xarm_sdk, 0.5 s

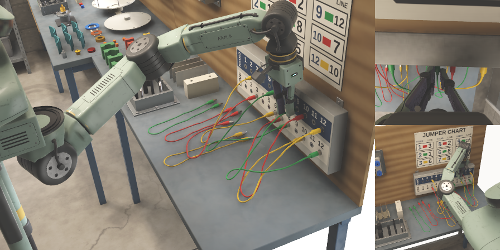R 811 -180 192, 13 -1 -99, -7 -100 0, 10. Base. Camera 177 -955 829, 34 75 -56, 88 -46 -9
arm.set_servo_cartesian([811.3, -180.5, 192.1, -179.8, -7.5, -3.8])
arm.set_gripper_position(74)
base.move(0.0, 0.0, 0.0)

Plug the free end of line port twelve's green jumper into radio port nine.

arm.set_servo_cartesian([809.1, -180.6, 192.1, -179.7, -7.1, -3.8])
arm.set_gripper_position(181)
base.move(-0.2, 0.0, 0.0)
